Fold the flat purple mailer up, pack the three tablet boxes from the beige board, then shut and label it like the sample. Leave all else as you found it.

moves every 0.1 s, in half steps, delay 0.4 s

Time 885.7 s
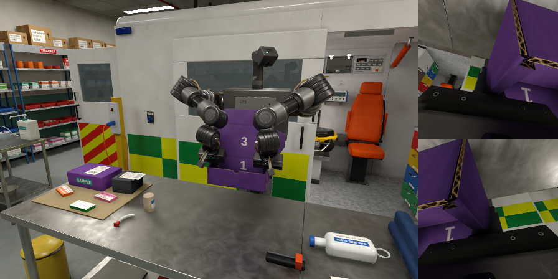C515 R517605508515585550404500529009e483517524 L572605492515585550404501529009e613515488

R504498499 B500500573
R504498499499498498500 L501500502 B500500576
B500500581
B500500584
L500500503 B500500586
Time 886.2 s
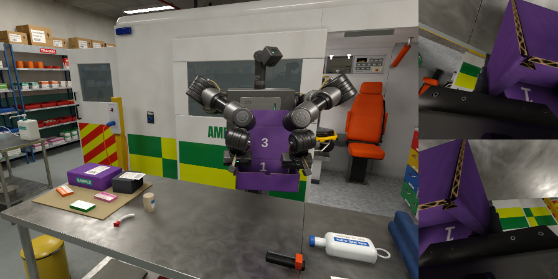C515 R541605497503585552400500507009e506517505 L598605494504585552400500507009e641515500

B500500587
B500500590
B500500589
B500500591
B500500591
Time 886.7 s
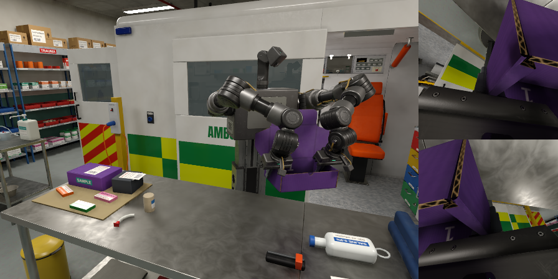C515 R576605492488585551403500477009e541517488 L632605505488585551403500477009e671516524

B500500590
B500500587
B500500586
R501498502499500498500 B500500583
B500500580
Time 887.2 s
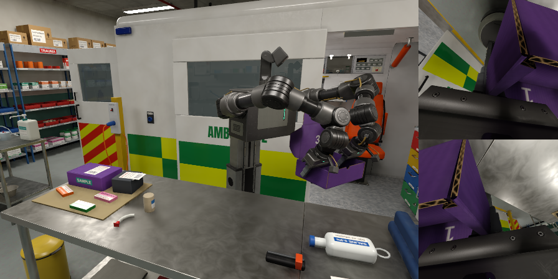C515 R614605498472585545415500447009e581517483 L663605528473585544415500448009e694516558

B500500576
B500500571
R500498500 L496498498502500499500 B500500567
B500500562
B500500556
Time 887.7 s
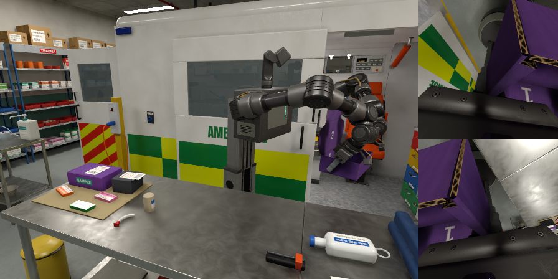C515 R646605514460585534434500425009e618517490 L683605557461585534434500425009e704516594

L499500498 B500500550
R502498499 B500500544
L497500497 B500500538
B500500532
B500500525
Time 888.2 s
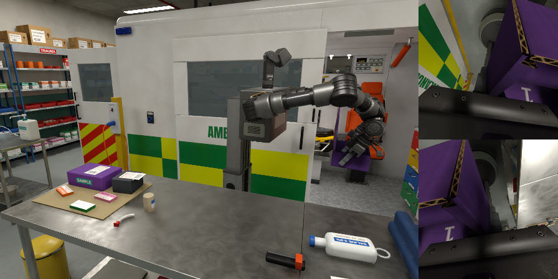C515 R666605531454585525453500412009e643517501 L693605582455585525453501412009e705515622

R500498500 B500500517
R499498498 L499500496 B500500510
B499500504
B493500501
B482500500
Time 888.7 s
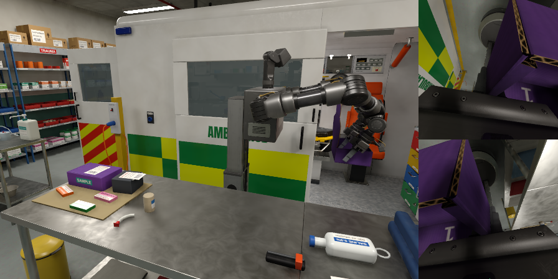C515 R674605542451585519463500407009e653517508 L695605595452586520463501407009e704516634

B469500500
B458500500
B449500500
B441500500
L493496501 B436500500
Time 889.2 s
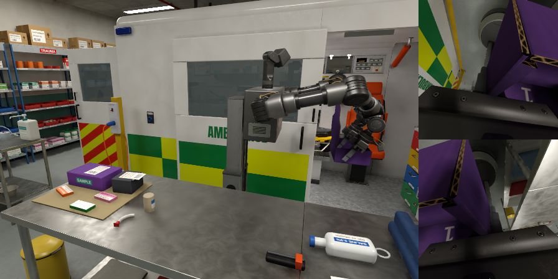C515 R672605544450585519465500406009e649517512 L693606598451585519464501407009e697516638

B432500500
B430500500
B431500500
B433500500
B437500500
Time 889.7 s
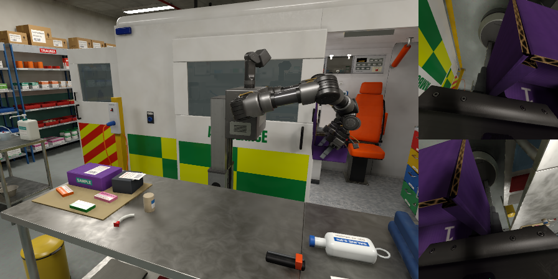C515 R647605554451585518465500406009e627517520 L668605608452586519464501407009e675516646

B444500500
B452500500
B463500500
B474500500
B486500500
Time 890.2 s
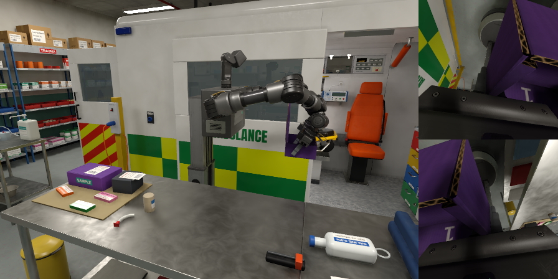C515 R612604567451585518465500406009e590517534 L632605621452586519465501406009e638516661

B495500498
B500500493
B501500484
B501500475
L495498497 B500500467
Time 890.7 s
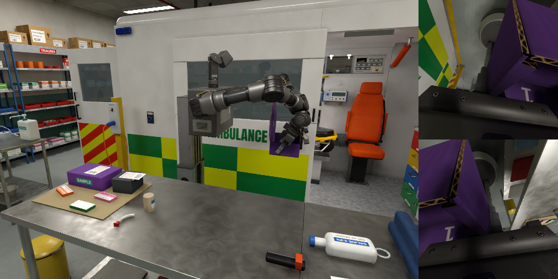C515 R598604573451585518465500406009e579517538 L618605626452586519465501406009e627516665

R496496498 L495498494502502499500 B500500459
B500500451
R502498499 B500500444
R502500499502502499500 B500500439
R500498500 B500500433
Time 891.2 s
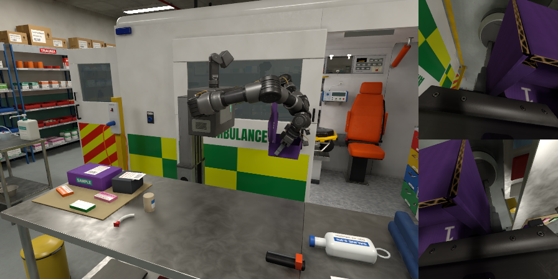C515 R595605566452585521459500409009e572517534 L618605619453586522459501409009e628516657

B500500427
B500500423
B500500419
B500500416
B500500413
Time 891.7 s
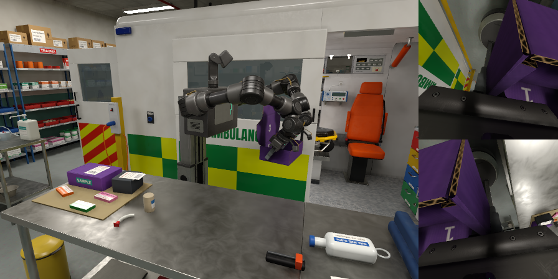C515 R575605547459585532439500421009e542517518 L610605592459586532439501421009e627516624

L497498500 B500500411
B500500412
B500500411
B500500414
B500500416
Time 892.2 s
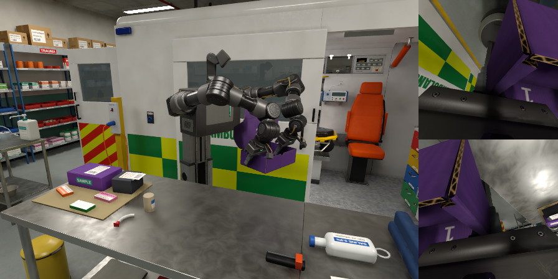C515 R544605529470585543418500442009e504517511 L591605562471586543418501442009e617516587

B500500418
B500500421
L498500501 B500500427
B500500432
B500500438
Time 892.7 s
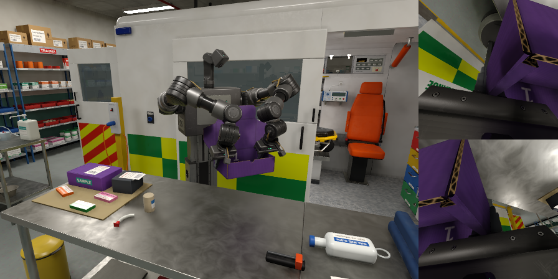C515 R512605521483585550405500467009e472517515 L566605540484586549406501467009e600515560

L503500503 B500500444
B500500451
B500500458
R504498499 B500500466
B500500474
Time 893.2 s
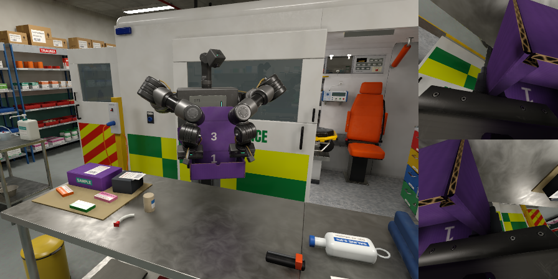C515 R481605523496585552400500493009e441517526 L538605527497586552400501493009e576516537

B500500483
R506496498500498500500 L504500502500500500500 B500500491
hold
hold
hold
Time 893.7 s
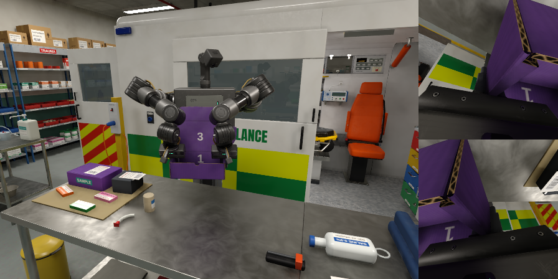C515 R464605527504585552400500507009e424517537 L521605523505586552400501507009e559516527

hold
R500498500
hold
hold
R503540500 L500542500
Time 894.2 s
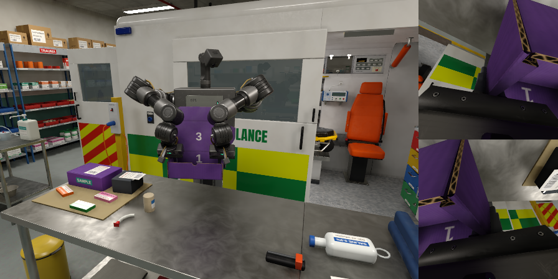C515 R463605527504585552400500508009e425517537 L521605523504585552400500508009e560516526

R502584499 L500584500
R502614499 L500616500
R501614494 L499614496
R502606499 L499608498
R501592502 L498594501
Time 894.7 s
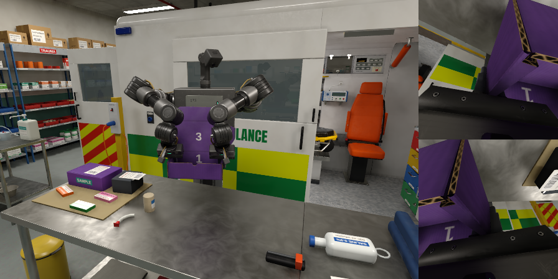C515 R463609527504585552400500508009e425522536 L521609523504586552400500508009e559521525

R503572503497500500500 L500574503
R503554500 L500556503
R502538499 L500540500
R502530499497500500519 L500530500499500498519e494534499
R502518499 L500518500
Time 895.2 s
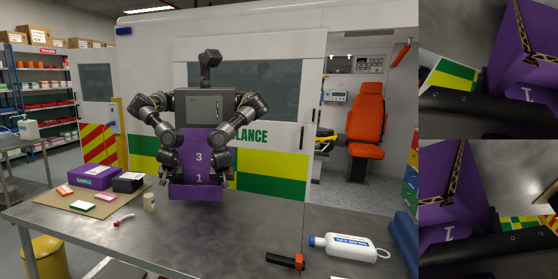C515 R463634527504585553400500508009e429539533 L520635523504585552400500508009e555539523

R502508499 L500510500
R499502498500500500500
hold
R499500498
hold
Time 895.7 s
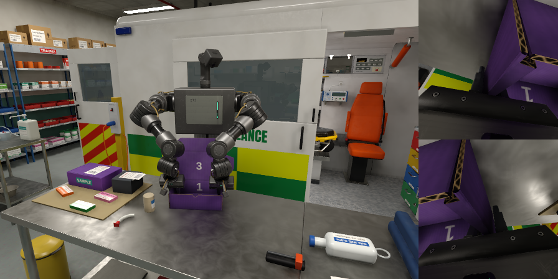C515 R463642527504585552400500508028e430544533 L520642523505586551400501508029e554545524

hold
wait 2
R498454470 L499464477
R494406443 L497426456
R486374423 L494396437
R472384435499494498507 L500396443500500500495
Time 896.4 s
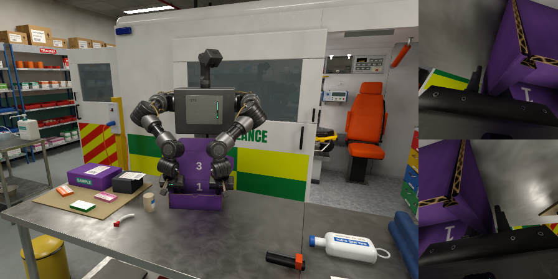C515 R463642527504585552400500508028e430544533 L520643523505586551400501508028e554545524

R430418460489474493500 L515404459492498509500
R386458485480450488514 L537418479483496520487
R362490506474440485500e365446519 L564438504473492530500
R367498512476442486506e361464527 L573452522468492537494
R368500514476444486500e356480537 L582460533463490544500
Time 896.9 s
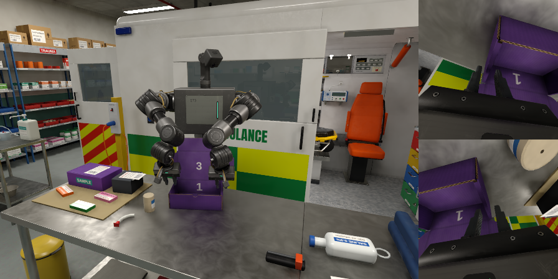C515 R460620514504586551400501505028e437531534 L520624511504586551400500508028e548534525

R362500513476440486507e354486549 L588458536460488546491
R355502514474438485500e349492563 L590454539460488546500e729508616
R355502514474438485506e350500576 L586454540460488546500e702520639
R355502514474438485500e353510589 L562464531471492534500
R352504514474436485505e357520603 L533484517
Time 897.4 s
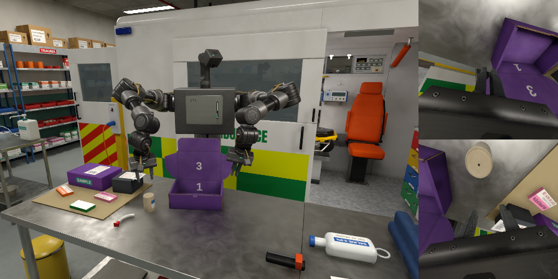C515 R424618515494595530412509453055e402518542 L538609515472593524405470505000e605523534

R368522511477442485500e380534597 L505496503
R386552507481452487500e408556580
R426554505488468492500e444552549
R466528503
hold
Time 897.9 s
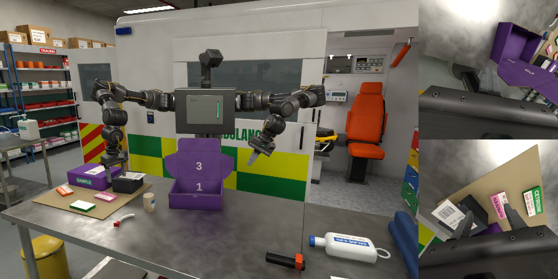C515 R390619518497600506449503414066e368522563 L551602521451587503413450508000e633526555

hold
hold
hold
hold
R497502500 L496498501
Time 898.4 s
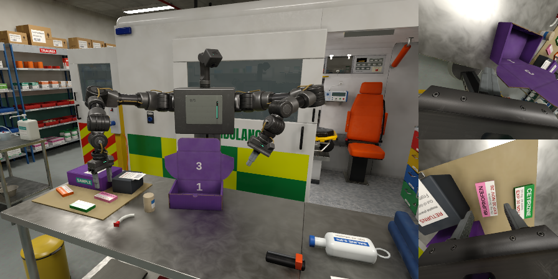C515 R381625519500600500461500408066e361528570 L551603521451587504413451507000e633526554

hold
hold
hold
hold
R500534500500506500500e499532496
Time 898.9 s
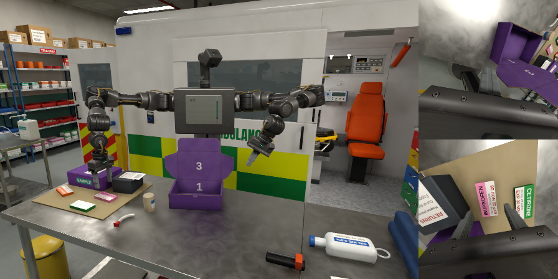C515 R380626519501600500461500408066e361528570 L550603521451587504413451507000e633526554

R500566500500510500500e499554493
R500580500500512500500
R500566497
R502550499
R500538503500500500481
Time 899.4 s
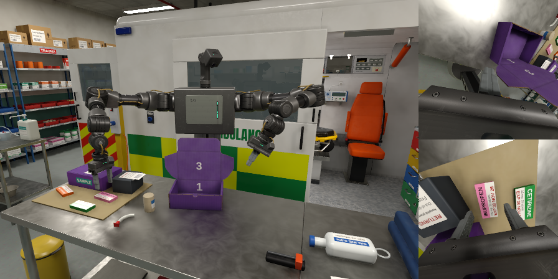C515 R380631519500600500458500409066e361533569 L550602521451587504413451507000e633526554

R500522500
R498510501
R500502500
hold
hold
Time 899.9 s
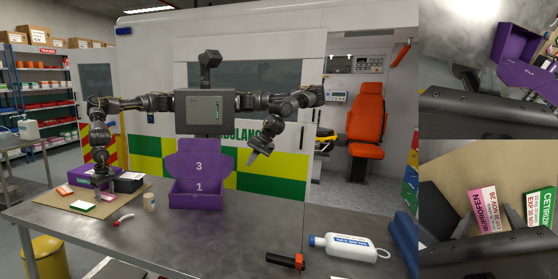C515 R380643519500600500456500410066e362540567 L550602521451587504413451507000e633526554

hold
hold
hold
hold
hold
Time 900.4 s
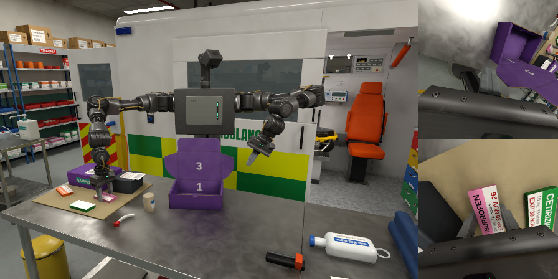C515 R380644519501600500456500410049e362541567 L550603521451587504413451507000e633526554

hold
R503498500
hold
R503498500
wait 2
R500444500
R503390500
R524362498498498501500
R552380501501496502500
R594424497501490502500
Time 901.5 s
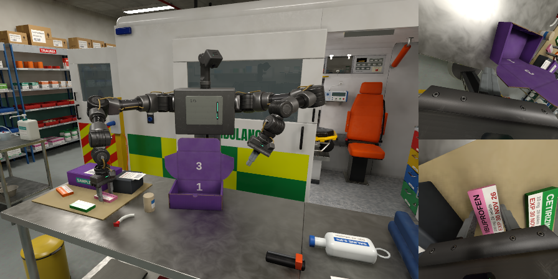C515 R381644519501600500456500410049e362541567 L550603521451587504413451507000e633526554

R625468494503488500500e549472449
R645496493502486499500e564488433
R650500492500484500500e578488428
R648500496500484500500
R649500498500484500500
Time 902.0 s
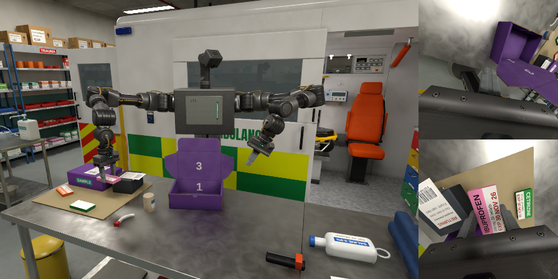C515 R393618518500600500459500409049e365526565 L550602521451587504413451507000e633526554

R648500496500486497500
R647500495499486498500
R648500494500486500500
R648498494500484500500
R647498495500484500500e626498458
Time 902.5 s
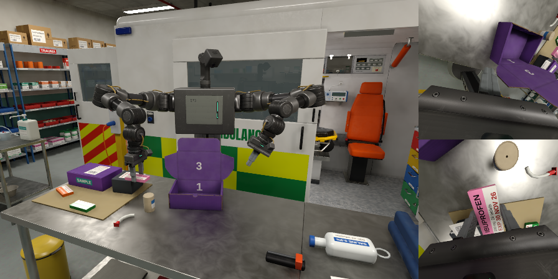C515 R429618517500600500471500404049e386525548 L550602521451587504413451507000e633526554

R648498496500484500500e631498467
R648500496500484500500e637502474
R638500497499486498500e629496486
R591500497e587492495
R537498498499496498500
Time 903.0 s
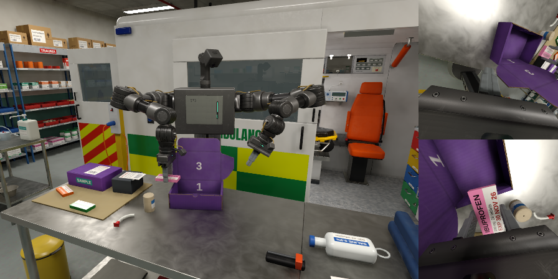C515 R464618516500600500484500401049e416526536 L550603521451587504413451507000e633526554

R502498499
hold
hold
hold
R503500500
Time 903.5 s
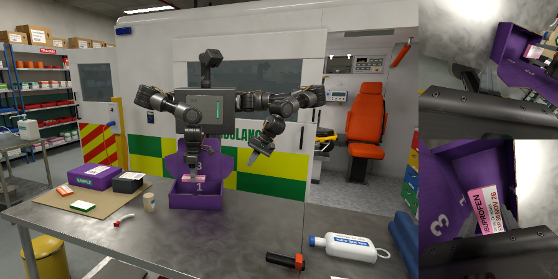C515 R488618515500600500491500400049e434525534 L551603521451587504413451507000e633526554

R503500500
hold
hold
hold
hold
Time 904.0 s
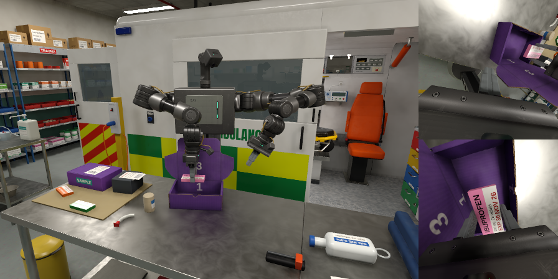C515 R487618515500600500492500400049e434525534 L550603521451587504413451507000e633526554

R502500499
R502520499
R500556497
R500586497
R499594496
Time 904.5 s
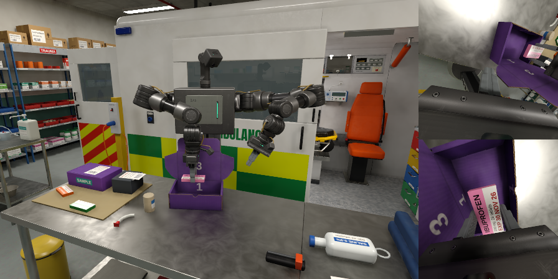C515 R487618515500600500492500400049e434525534 L550602521451587504413451507000e633526554

R502584496500498500500
R500570497
R502552499
R500538500
R500526500500500500513
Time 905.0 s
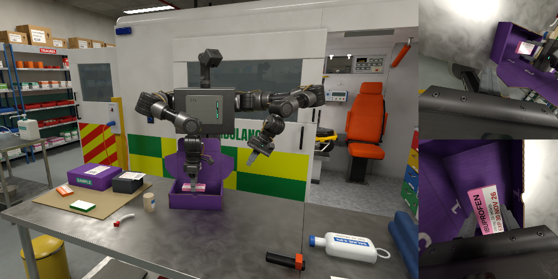C515 R487634514500600500492500400049e437538533 L550603521451587504413451507000e633526554

R499512498
R500504500
hold
hold
R500500500
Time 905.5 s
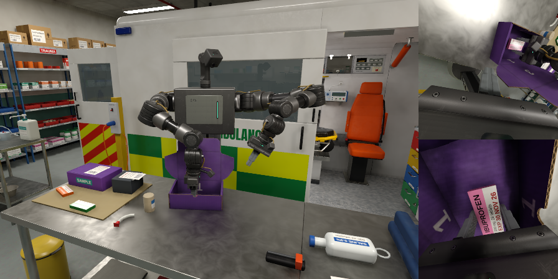C515 R487644513500600500493500400056e439544533 L550602521451587504413451507000e633526554

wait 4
R498500501
hold
R496500501
hold
hold
hold
R500446500
